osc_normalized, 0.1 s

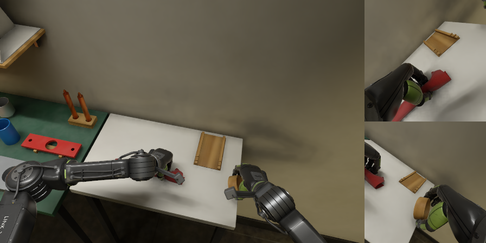R 539 -214 925, 10 19 -98, 97 18 14, 56, tips 15 11 124, 21 82 125, 4 82 126, -13 75 121, -27 77 109. L 551 30 866, 1 0 -100, -99 11 -1, 15, tips 15 -26 124, 21 -57 125, 4 -56 125, -12 -52 122, -27 -53 110. Base. Camera 127 -118 1666, 63 14 -76, 26 -97 3

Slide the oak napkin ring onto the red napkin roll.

[0.006, -0.035, -0.016, 0.104, -0.019, -0.016, 0.14, 0.000, 0.000, 0.000, 0.000, 0.000, 0.000, 0.000, 0.000, 0.000, 0.000, 0.000, 0.000, 0.000, 0.000, 0.000, -0.017, -0.077, 0.000, 0.000, -0.001, -0.021, 0.73, 0.000, 0.000, 0.000, 0.000, 0.000, 0.000, 0.000, 0.000, 0.000, 0.000, 0.000, 0.000, 0.000, 0.000, 0.000, 0.000, 0.000, 0.000]
